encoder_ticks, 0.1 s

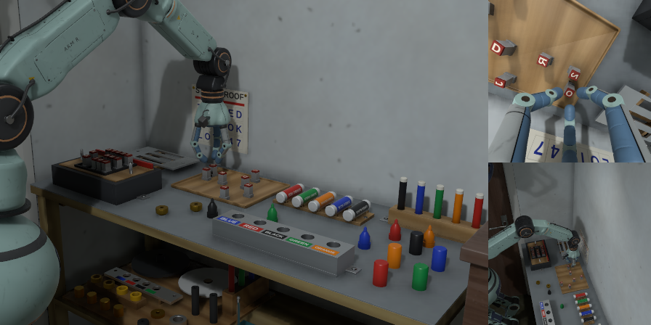R joints -11 43 75 -2 54 -83, 573 115 57, -1 0 -100, -9 100 0, 26, tips 0 -21 147, 18 11 147, -18 11 146. Torso joints 238. Base. Camera -409 -1071 517, 65 70 -29, 74 -68 1
1923,2532,2896,2021,2663,1105,26,0,-21,147,18,11,147,-18,11,146,238,0,0,2048

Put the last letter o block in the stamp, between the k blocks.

1923,2531,2900,2019,2658,1107,26,0,-20,147,18,11,147,-19,11,146,239,0,0,2048
